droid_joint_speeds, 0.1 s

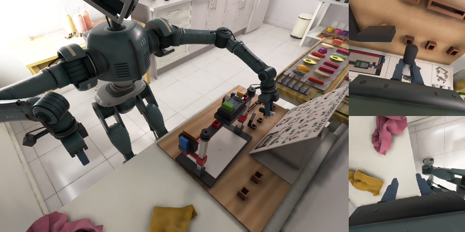R joints 110 82 -93 119 101 -103 -52, 350 -370 1017, 0 0 -100, -100 0 0, 48. L joints 87 56 -102 65 89 -53 12, 612 456 853, 39 2 -92, -2 100 2, 19. Torso joints 358. Base. Camera 803 -380 1544, -52 47 -71, 67 74 0

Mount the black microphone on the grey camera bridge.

[0.00, -0.01, 0.00, 0.00, 0.00, -0.01, 0.01, 0.56, 0.44, 0.11, 0.07, 0.44, -0.13, -0.49, 0.32, 0.86, -0.002, 0.000, 0.000, 0.00]
